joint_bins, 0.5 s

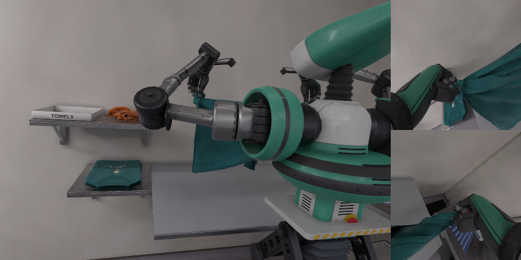R joints 139 46 -110 97 80 -115 90, 465 -296 1334, -5 -15 -99, 54 -83 10, 0, tips 17 47 121, 22 60 125, 4 57 124, -13 54 122, -27 56 110. L joints 87 71 -45 119 70 -88 41, 466 275 1331, 28 0 -96, -96 1 -28, 1, tips 16 -44 122, 18 -61 126, 3 -59 125, -12 -55 122, -28 -55 109. Torso joints 358. Base. Camera -476 514 1354, 95 -24 -19, -22 -97 9

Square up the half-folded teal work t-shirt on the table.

159 94 67 99 189 129 170 0 128 128 128 128 128 128 128 128 128 128 128 128 128 128 128 125 137 130 138 132 130 132 0 128 128 128 128 128 128 128 128 128 128 128 128 128 128 128 129 128 128 128
